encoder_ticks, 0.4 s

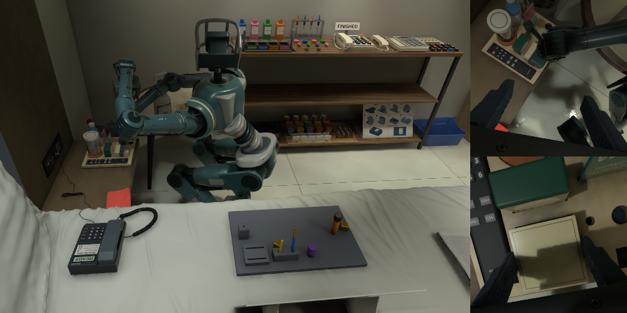R joints 87 -13 -118 53 93 -54 -136, 536 122 446, 24 12 -96, 44 -90 1, 74. L joints 129 63 -93 119 113 -82 18, 398 194 810, 35 -31 -88, -67 -74 0, 81. Torso joints 14. Base. Camera -531 1401 1547, 25 -77 -59, -94 -34 4
3036,1899,700,2657,3103,1429,499,74,3516,2764,992,3399,3338,1113,2249,81,14,0,0,2048

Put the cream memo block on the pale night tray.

3007,1899,713,2639,3073,1431,496,72,3515,2765,991,3401,3336,1115,2249,81,15,0,0,2048
